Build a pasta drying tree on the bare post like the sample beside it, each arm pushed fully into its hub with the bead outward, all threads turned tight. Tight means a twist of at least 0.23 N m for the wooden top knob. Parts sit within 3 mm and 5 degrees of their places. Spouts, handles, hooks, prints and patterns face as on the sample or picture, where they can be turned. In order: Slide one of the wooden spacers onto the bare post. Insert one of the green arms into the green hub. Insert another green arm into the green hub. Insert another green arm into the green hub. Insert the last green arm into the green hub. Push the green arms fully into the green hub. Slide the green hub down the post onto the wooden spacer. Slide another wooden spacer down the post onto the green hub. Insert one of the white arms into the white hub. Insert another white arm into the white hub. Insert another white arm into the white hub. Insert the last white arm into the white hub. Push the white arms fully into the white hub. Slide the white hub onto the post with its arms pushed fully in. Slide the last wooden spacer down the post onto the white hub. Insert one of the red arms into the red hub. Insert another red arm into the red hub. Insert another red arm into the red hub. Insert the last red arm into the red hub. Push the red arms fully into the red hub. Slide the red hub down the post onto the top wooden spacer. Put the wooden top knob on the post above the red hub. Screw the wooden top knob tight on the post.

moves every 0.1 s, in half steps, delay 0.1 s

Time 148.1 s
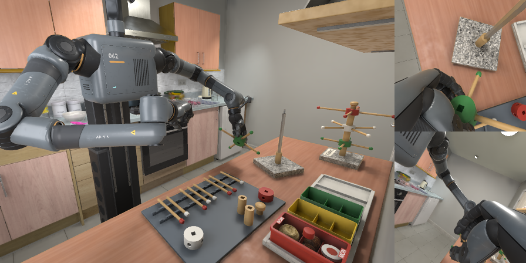C517 R483548429514580559540441570022t517527623i525566625m506566625r487541566e387533366 L553580478484556419458422454047t517488624i526424625m506424625r486457556e496505571

R409514445496486495500 L534464509538494502500i501507499m499508498e551462467
R409516445496486495500 L536460508538494502500i501507499m499508498e550470463
R409516445496486495500 L540456509539496499500i501507499m499508498e545482462
R409520445494486495500 L544450508539498497500i501507499m499508498
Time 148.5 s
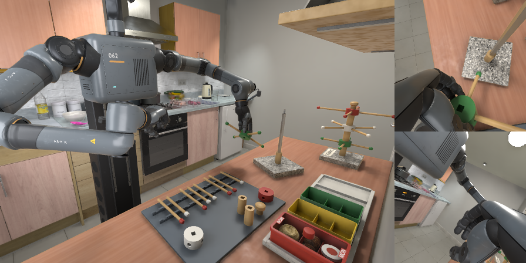C517 R463551417513580558530441575022t517527623i525566625m506566625r487541566e369528366 L561572481486576437462437432047t517488624i526424625m506424625r486457556e507496564

R410522447493486496500 L550442506538500495500i501507499m499508498
R410522449491484498500 L553438503538500493500i501507499m499508498
R410524449489484499500 L557430502535500490500i501507499m499508498
R412526448489484497500 L558424500533502486500i501507499m499508498
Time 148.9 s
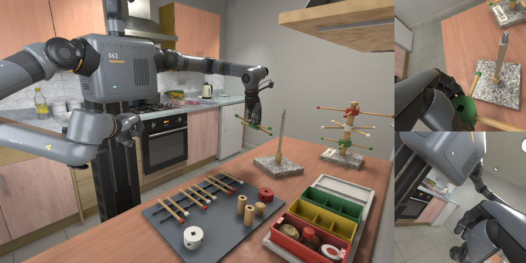C517 R444555406511583555520444580022t517527623i525566625m506566625r487541566e354519367 L572560483491591461460460417047t517488624i526424625m506424625r486457556e516495555

R410528449487482498500 L558422500532504480500i501507499m499508498
R409532451485482498500e463452509 L555422497528506475500i501507499m499508498
R411534453483480499500e465454510 L547430497520506469500i501507499m499508498
R412534455479478500500 L539442497513506465500i501507499m499508498
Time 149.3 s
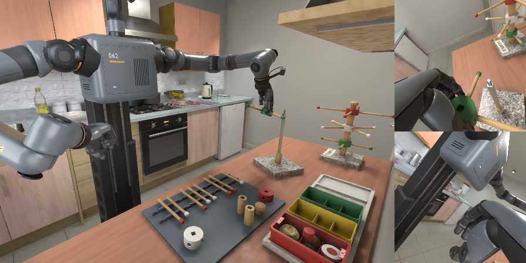C517 R422562394506588546507453588022t517527623i525566625m506566625r487541566e342506370 L586542484508598483453489412047t517488624i526424625m506424625r486457556e523491545

R417534459475476501500 L525458499506504465500i501507499m499508498
R428534467473474501500 L515474500501504466500i501507499m499508498
R445526474473476501500 L506488500497502474500i501507499m499508498
R462518484474478503500 L502496499495502483500i501507499m499508498
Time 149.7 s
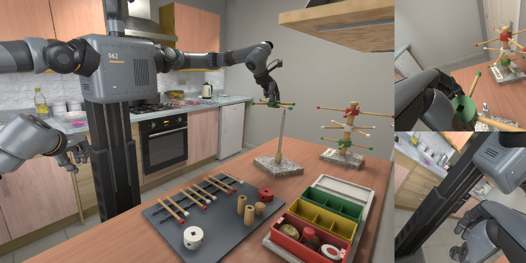C517 R407570386500596530491471595022t517527623i525566625m506566625r487541566e339494370 L591535484531594485450502414047t517488624i526424625m506424625r486457556e522488548

R481510493480482504500 L500500500497500490500i501507499m499508498
R493504498486488502500 Li501507499m499508498
Li501507499m499508498
Li501507499m499508498
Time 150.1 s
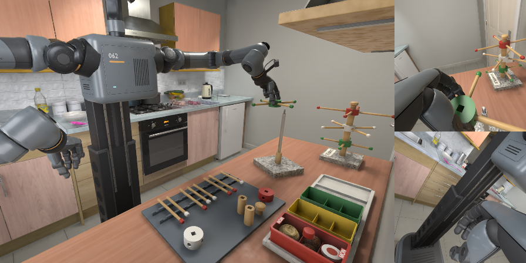C517 R404571384496598518482481597022t517527623i525566625m506566625r487541566e340491370 L591535484535592483450503413047t517488624i526424625m506424625r486457556e521487549

R500500500500500500500 Li501507499m499508498
Li501507499m499508498
Li501507499m499508498
L504500499i501507499m499508498
L511500495i501507499m499508498
L522500489501496502500i501507499m499508498
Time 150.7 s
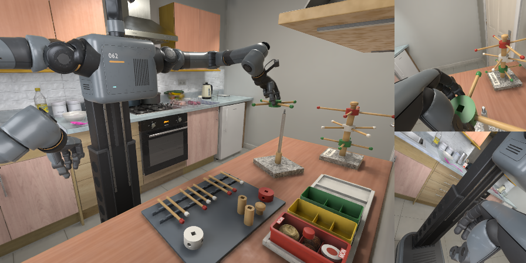C517 R404571384496598518482481597022t517527623i525566625m506566625r487541566e340491370 L591535484535592483450503413047t517488624i526424625m506424625r486457556e521487548

L531502485501494504500i501507499m499508498
L536504481501494504500i501507499m499508498
L536506481501496502500i501507499m499508498
L526510488501496502500i501507499m499508498
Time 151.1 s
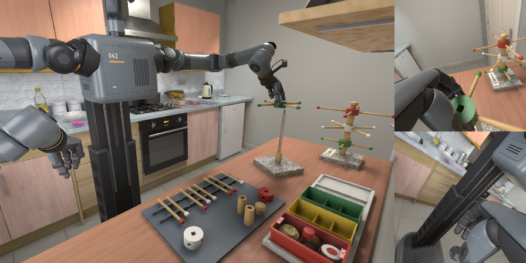C517 R404571384496598518482481597022t517527623i525566625m506566625r487541566e340491370 L597535481533593485453502412047t517488624i526424625m506424625r486457556e525492542

L513514494t502485498i501507499m499508498
L506516498i501507499m499508498
L502518499i501507499m499508498
L500516500i501507499m499508498
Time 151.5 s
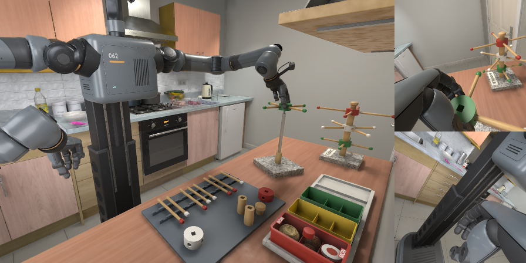C517 R404571384496598518482481597022t517527623i525566625m506566625r487541566e340491370 L601538479532594486454502411047t517488624i526423625m506424625r486457556e527494538

L500510500i501507499m499508498
L500504500i501507499m499508498
Li501507500m499508498
Li501507500m499508498
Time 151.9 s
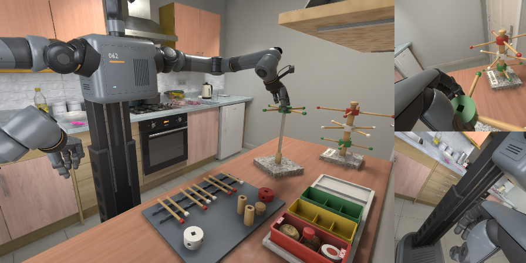C517 R404571384496598518482481597022t517527623i525566625m506566625r487541566e340491370 L601541479532594486454502411047t517488624i526423625m506424625r486457556e527495538

Li501507499m499508498
Li501507499m499508498
L500504500i501507499m499508498
L500508500i501507499m499508498
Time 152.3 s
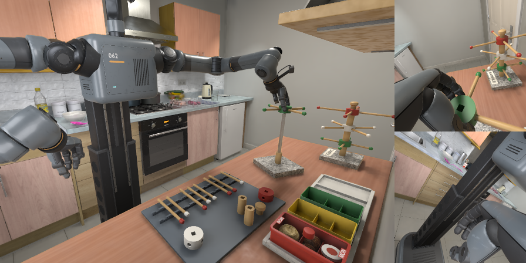C517 R404571384496598518482481597022t517527623i525566625m506566625r487541566e340491370 L601541479532594486454502411047t517487624i526423625m506424625r486457556e526495538

L498510501t501485499i501507499m499508498
L498510501i501507499m499508498
L500512500i501507499m499508498
L500510500i501507499m499508498
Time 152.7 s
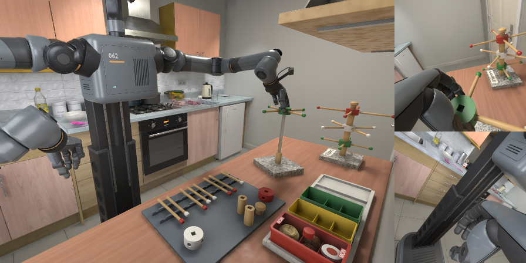C517 R404571384496598518482481597022t517527623i525566625m506566625r487541566e340491370 L601543479532594486454502411047t517488624i526423625m506424625r486457556e526496538

L500506500i501507499m499508498
Li501507499m499508498
Li501507499m499508498
Lt500485498i501507499m499508498
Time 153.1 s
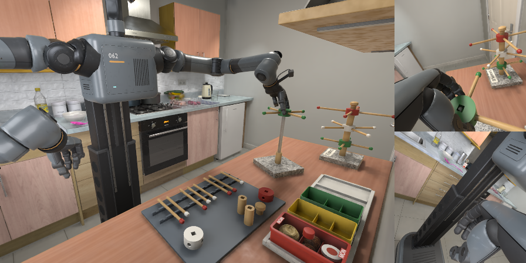C517 R404571384496598518482481597022t517527623i525566625m506566625r487541566e340491370 L601544479532594486454502411047t517488624i526423625m506424625r486457556e526497538

L500500500
L500508500
L500520500
L500538500
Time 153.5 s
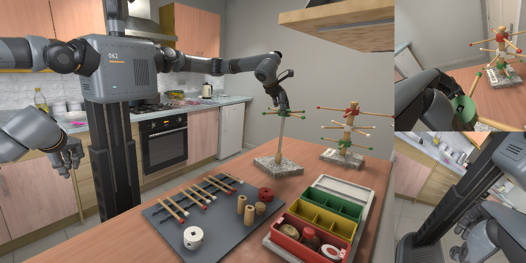C517 R404571384496598518482481597022t517527623i525566625m506566625r487541566e340491370 L601545479532594486454502411047t516488624i526424625m506424625r486457556e526497538

L500556500500498500500
L500570500
L500574500
L500574500
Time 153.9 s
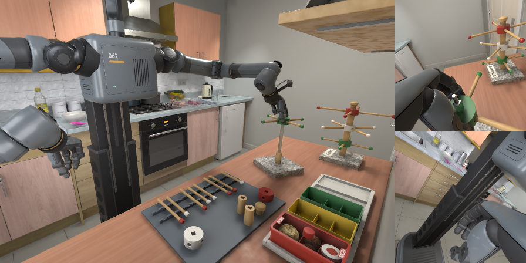C517 R404571384496598518482481597022t517527623i525566625m506566625r487541566e340491370 L601556479532594486455502411047t516488624i526424625m506424625r486457556e526501537

L500574500500498500500
L500574500
L500574500
L502574499
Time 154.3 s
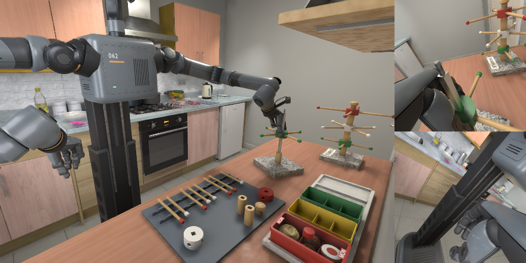C517 R404571384496598518482481597022t517527623i525566625m506566625r487541566e340491370 L601573479532594487456503410047t516488624i526424625m506424625r486457556e526508534

L502574499500498500500
L502564499
L502548499
L500528500
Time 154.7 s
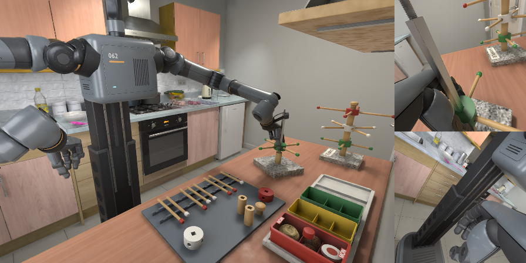C517 R404571384496598518482481597022t517527623i525566625m506566625r487541566e340491370 L601588479532594487456503410047t515488624i526424625m506424625r486457556e525514530

L500514500
hold
hold
L502508499
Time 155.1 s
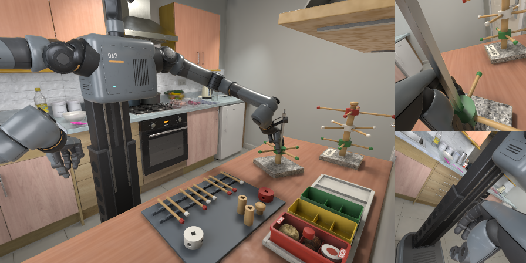C517 R404571384496598518482481597022t517527623i525566625m506566625r487541566e340491370 L601591479533594487456503410047t516488624i526424625m506424624r486457556e525516529

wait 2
L502504499
L502498499
L502498499501498502500
L502500499501496502500
L500500500500496500500e505492494
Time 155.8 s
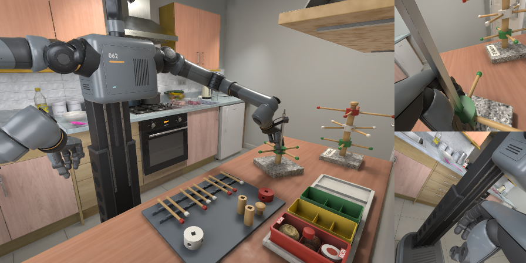C517 R404571384496598518482481597022t517527623i525566625m506566625r487541566e340491370 L601591479532594488457503410047t515488623i526424625m506424624r486457556e525516529

L500502500e507488494
Le505492496
hold
hold
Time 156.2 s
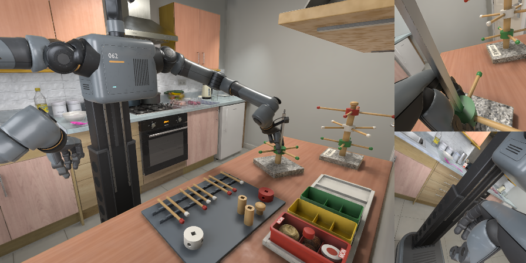C517 R404571384496598518482481597022t517527623i525566625m506566625r487541566e340491370 L601591479533594488458503409047t515488623i526424625m506424624r486457556e526514528

hold
Lt502487499m500506499
L502504499t501495500i500503500m500503500
Lt500501500i500499500m500499500
L500504500t500501500
L498500501t500501500i500498500m500498500
L496490501t500502500i500498500m500498500
L493474504t500504500i500495500m500495500r500500501
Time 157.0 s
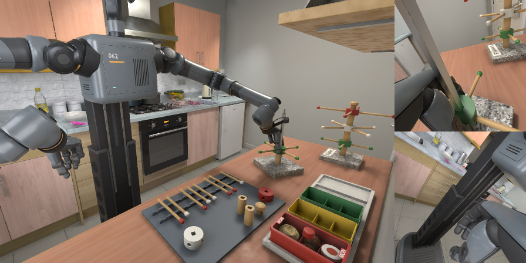C517 R404571384496598518482481597022t517527623i525566625m506566625r487541566e340491370 L601591479533594488458503409052t516490624i526422625m506422625r486457556e526514528

L487462506t501507500i501491500m500491500r500501505
L479458508502498499500t501504500i501492500
L471460506504498499500t501501500r500501505
L451460497507498496500r500501505
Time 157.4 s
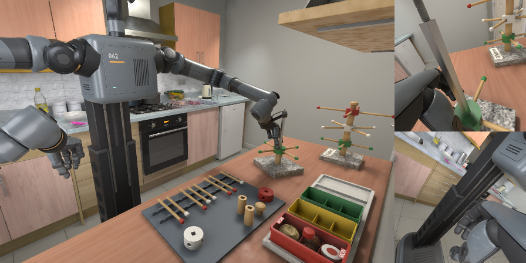C517 R404571384496598518482481597022t517527623i525566625m506566625r487541566e340491370 L598583480533594489459504409066t516495624i527413625m506413625r487458561e526509533

L433458486512496492500r500501505
L420460467512498492500r500501504e511480487
L417464449511500495500e520470467
L418472438512500497500e525470449
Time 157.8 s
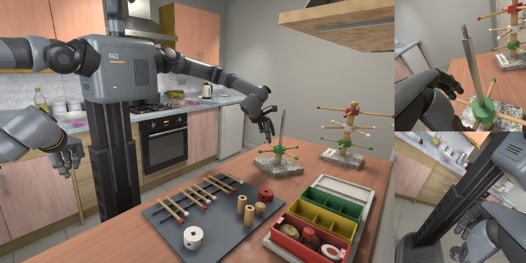C517 R404571384496598518482481597022t517527623i525566625m506566625r487541566e340491370 L583574476538592496461513409066t517495624i527413625m506413625r487459566e528504532

L424478430510502497500e525478435
L432484430508504498500e521482429
L439490432506504498500e517484429
L440494428504506499500e514482419
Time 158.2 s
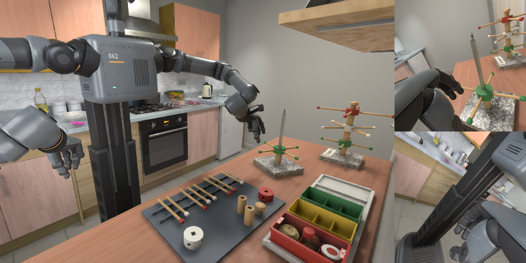C517 R404571384496598518482481597022t517527623i525566625m506566625r487541566e340491370 L569570463541591501460519410066t517495624i527413625m506413625r487459567e532501521

L439498420504508501500e510482412
L440502415502508501500e504480405
L442506413501510502500e496480401
L444512414501514502500e490474401
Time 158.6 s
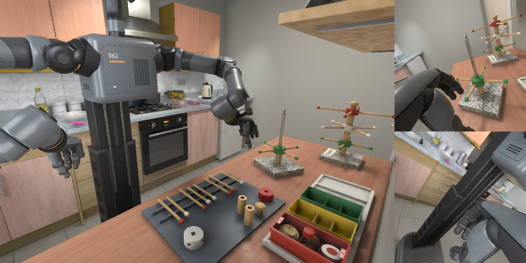C517 R404571384496598518482481597022t517527623i525566625m506566625r487541566e340491370 L555570444541591501455521414066t517495624i527413625m506413625r487459567e533496497

L448516413499516502500e482474401
L452522414497516503500e475476405
L454528413495520504500e469490413
L460534414493524504500
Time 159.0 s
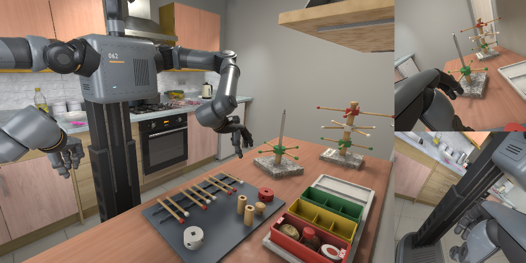C517 R404571384496598518482481597022t517527623i525566625m506566625r487541566e340491370 L545573427540591496446520418066t517495624i527413625m506413625r487459567e530492481

L465540416491526505500
L473548429489530505500
L480550437485534506500
L488548451483534507500
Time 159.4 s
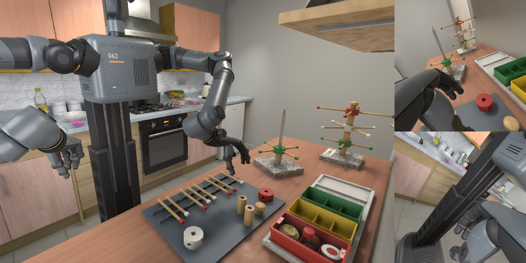C517 R404571384496598518482481597022t517527623i525566625m506566625r487541566e340491370 L538582409536592484431514429066t517495624i527413625m506413625r487459567e523495469

L494546464483532505500
L497544476483530505500
L502538485485528504500
L502526493489522505500
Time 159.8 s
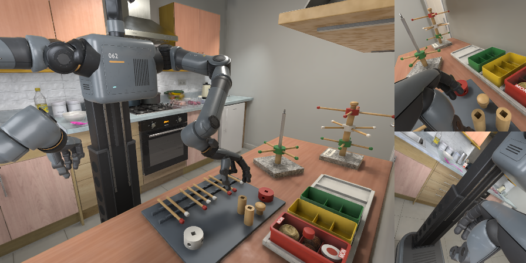C517 R404571384496598518482481597022t517527623i525566625m506566625r487541566e340491370 L536593399525590464414503449066t517495624i527413625m506413625r487459567e523499470

L501514498493514504500
L502506499496506501500
hold
hold
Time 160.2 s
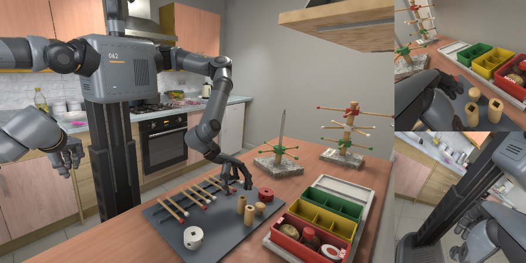C517 R404571384496598518482481597022t517527623i525566625m506566625r487541566e340491370 L536596398520589458410499457066t517495624i527413625m506413625r487459567e524500472

hold
L502504499t500497500i500503500m500503500
L505508496t500495500i500505500m500505500
L508516491499500498500t500495500m500505500
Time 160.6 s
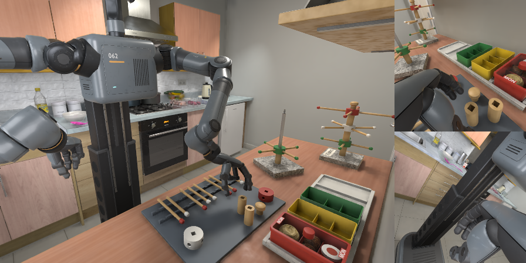C517 R404571384496598518482481597022t517527623i525566625m506566625r487541566e340491370 L536596398520589458410499457064t517494624i527413625m506413625r487459567e524500472

L509524487t500495500i500505500m500505500
L511528487499500498500t500496500i500505500m500505500
L511526487499500498500t500496500i500505500m500505500
L508518491499500498500t500496500i500505500m500505500
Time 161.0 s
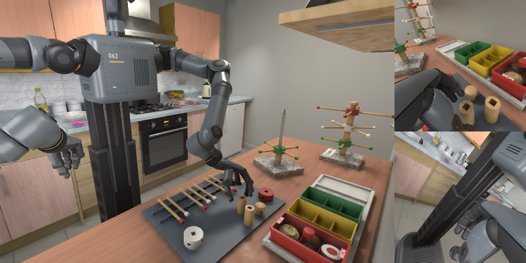C517 R404571384496598518482481597022t517527623i525566625m506566625r487541566e340491370 L538601395521588458410500457052t517488624i527420625m506420625r487459567e522504470

L505512494499500498500t500496500i500505500m500505500
Lt500496500i500505500m500505500
Lt500496500i500505500m500505500
Lt500496500i500505500m500505500
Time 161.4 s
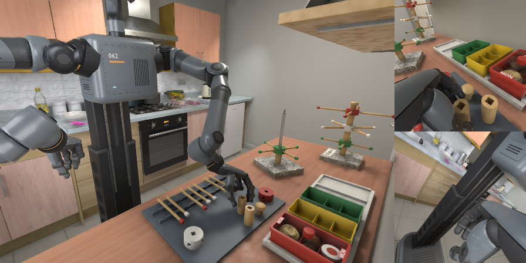C517 R404571384496598518482481597022t517527623i525566625m506566625r487541566e340491370 L539604394522588458410501457041t517484624i526426625m506426625r487459567e520506468

L500500500t500496500i500505500m500505500
Lt500496500i500505500m500505500
Lt500495500i500505500m500505500
Lt500495500i500505500m500505500
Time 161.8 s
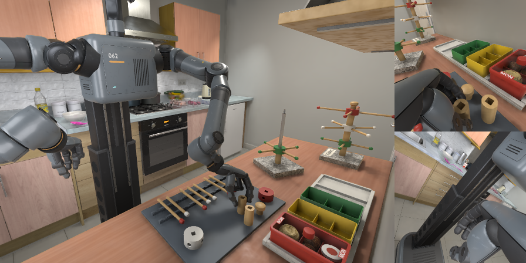C517 R404571384496598518482481597022t517527623i525566625m506566625r487541566e340491370 L539604394522588457410501457029t517478624i525433625m506433625r487459567e520506468

Lt500495500i499505500m500506500
Lt499500500i499506500m500501500
Lt500492498i500504499m500504498
Lt502475493i499510496m500510495r500500497
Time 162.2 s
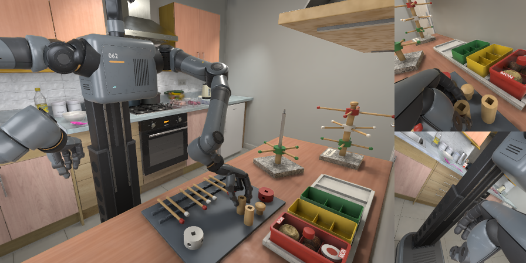C517 R404571384496598518482481597022t517527623i525566625m506566625r487541566e340491370 L539603394522588457410501457023t517477624i525437625m506437625r487459567e520506468

Lt505462485i499516493m500517492
Lt505460483i498519492m500518491r500500497
L500494500t505460482i498521492m500520490r500500497
L500486500r500500497
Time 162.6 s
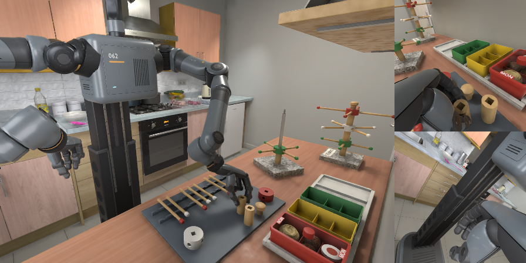C517 R404571384496598518482481597022t517527623i525566625m506566625r487541566e340491370 L539604394522588458410501457019t517473623i525437625m506437624r487459564e520506468

L500472500498496501500r500500497
L501462502499492502500r500500497
L505456509498482507500
L510454514497472511500i498521491r500499497
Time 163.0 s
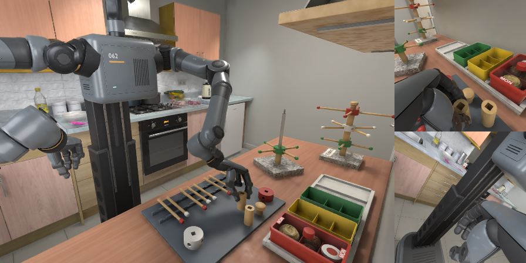C517 R404571384496598518482481597022t517527623i525566625m506566625r487541566e340491370 L539597394522588458412500453019t516473623i525437625m506437625r487459559e523502470

L520448525498468513500
L525440536498466513500
L533434551499468513500t506461482r500499499
L538430560499470511500
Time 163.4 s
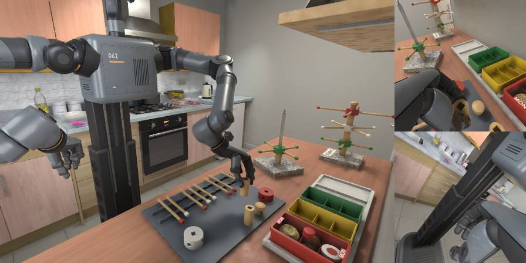C517 R404571384496598519482481597022t517527623i525566625m506566625r487541566e340491370 L543587399524589461424492435019t516473623i525438625m506437625r487458557e526497474

L542430565500472508500
L545434568502474508500
L545438570502478506500
L546440572501480504500
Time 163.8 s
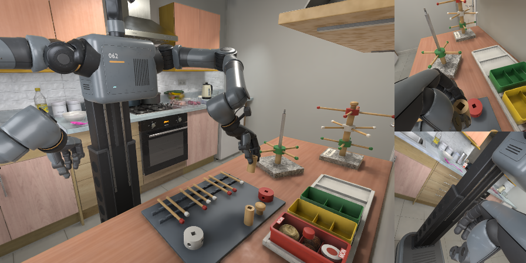C517 R404571384496598518482481597022t517527623i525566625m506566625r487541566e340491370 L551572413525590465440487421019t516473623i525437625m506437625r486458556e532488487

L548440572503482503500
L548442573503484503500
L547446576502484501500
L549448575502484501500
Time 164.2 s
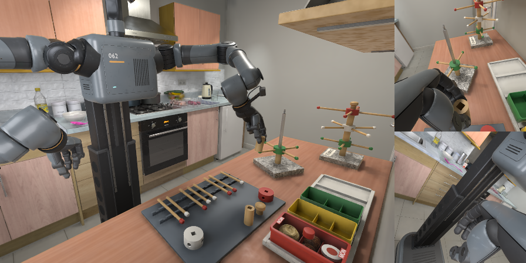C517 R404571384496598519482481597022t517527623i525566625m506566625r487541566e340491370 L563558431527592470453486413019t516473623i525437625m506437625r486458556e534478505

L549448575504486501500
L549450575504486499500
L549452575504488499500
L549452577504488499500
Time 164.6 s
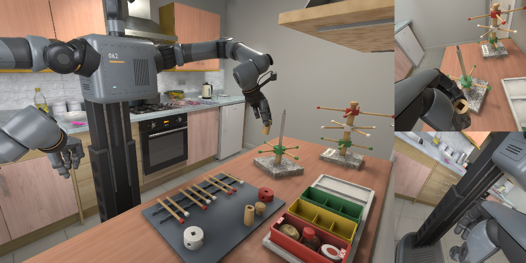C517 R404571384496598519482481597022t517527623i525566625m506566625r487541566e340491370 L573547448530592475463488408019t516473623i525437625m506437625r486458556e532473518

L550452579503488497500
L550454579505488494500
L550458579506490492500
L547460578506490492500
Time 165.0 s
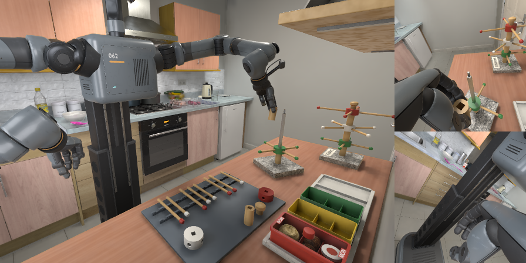C517 R404571384496598518482481597022t517527623i525566625m506566625r487541566e340491370 L583538463534592480470490405019t516473623i525437625m506437625r486458556e529470527

L543466569505490490500
L535472556507490488500t507461482
L523482535507494488500
L511492516504496491500
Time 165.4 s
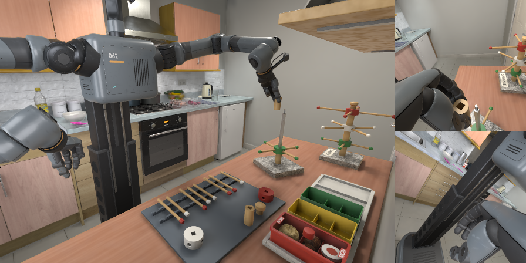C517 R404571384496598518482481597022t517527623i525566625m506566625r487541566e340491370 L592530478541590487476496403019t516473623i525437625m506437625r486458556e526467535

hold
L500500500501500498500
hold
hold
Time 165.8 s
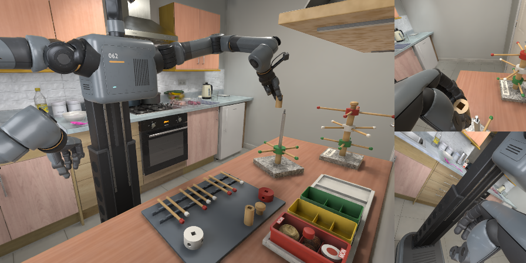C517 R404571384496598518482481597022t517527623i525566625m506566625r487541566e340491370 L594529480545588489478499403019t517473623i525437625m506437624r486458556e525467536

L506500500
L514500498502502499500
L525502493504502501500
L531506491505504503500
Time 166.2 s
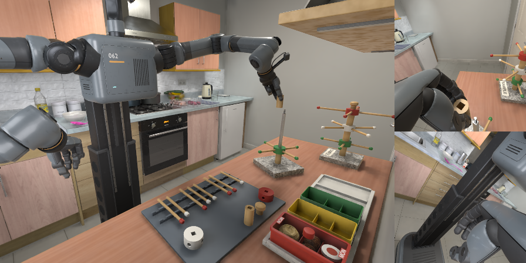C517 R404571384496598518482481597022t517527623i525566625m506566625r487541566e340491370 L596529480546588490477501403019t517473623i525437625m506437624r486458556e526468534

L527512492
L518516497502502499500
L508518500
L501518502
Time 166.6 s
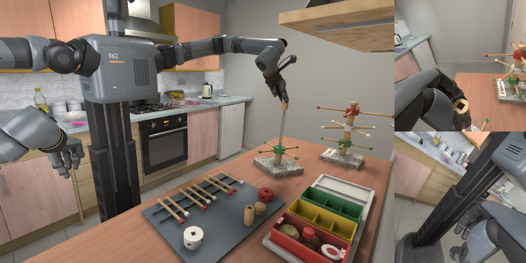C517 R404571384496598518482481597022t517527623i525566625m506566625r487541566e340491370 L601532479544589491475503403019t517473623i525437625m506437624r486458556e528469531

L498514501500500500500
L499508498
hold
hold
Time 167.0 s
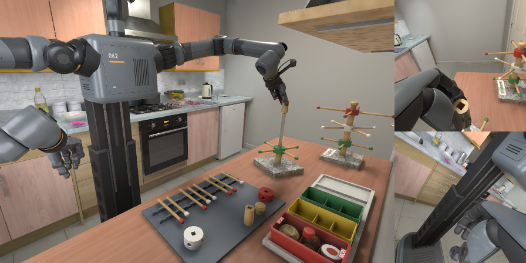C517 R404571384496598518482481597022t517527623i525566625m506566625r487541566e340491370 L601535479545589491475503403019t517473623i525437625m506437624r486458556e528470530

hold
hold
L498502501
L500508500
L500512500
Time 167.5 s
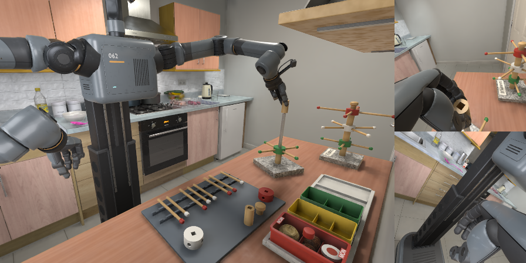C517 R404571384496598518482481597022t517527623i525566625m506566625r487541566e340491370 L601535479545589491475503403019t517473623i525437625m506437624r486458556e529470530

L500512500
L500510500
L500510500
L498508501
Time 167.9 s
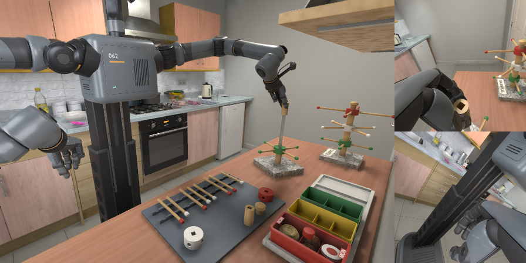C517 R404571384496598518482481597022t517527623i525566625m506566625r487541566e340491370 L601537479545589491475503403019t517473623i525437625m506437624r486458556e529471530

hold
L500500500
hold
hold
L500504500t505461482
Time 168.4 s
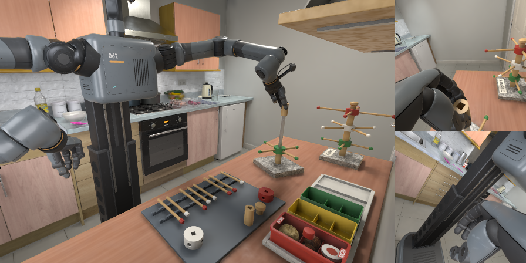C517 R404571384496598518482481597022t517527623i525566625m506566625r487541566e340491370 L601539479545589491475503403019t517473623i525437625m506437624r486458556e529471530

L500514500
L501532502
L501554502
L500568500
